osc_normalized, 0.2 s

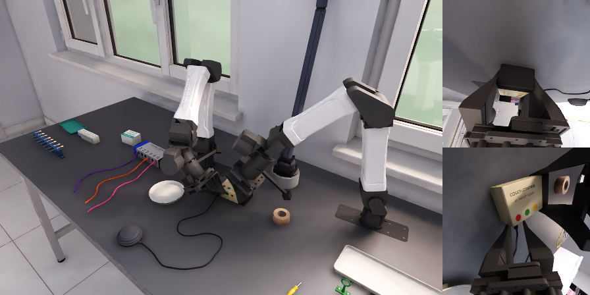R 203 -146 30, 1 65 -76, 2 76 65, 25. L 168 -70 21, -3 -53 -85, 100 -5 0, 60. Camera 857 264 663, -73 -45 -51, -52 85 -1

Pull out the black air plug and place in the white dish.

[0.000, 0.002, 0.000, 0.002, -0.002, -0.003, 0.34, 0.000, 0.000, 0.000, 0.000, 0.000, 0.000, -0.33]
